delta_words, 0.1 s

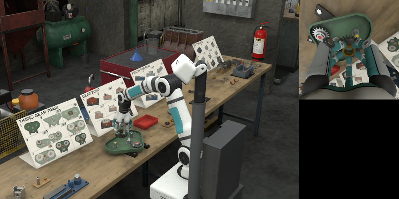R -167 1114 2011, -12 98 14, -59 -19 79, 31, tips 0 -25 145, 23 -7 146, 13 18 145, -13 18 144, -23 -7 145. Base. Camera 1247, 0 41 91, 100 0 0

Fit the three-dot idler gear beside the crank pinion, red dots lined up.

R right 22 down 2 away 16 tipnear 6 cw 7 tipright 4 close 15t500522487i468507479m484475481r517479484l529506481
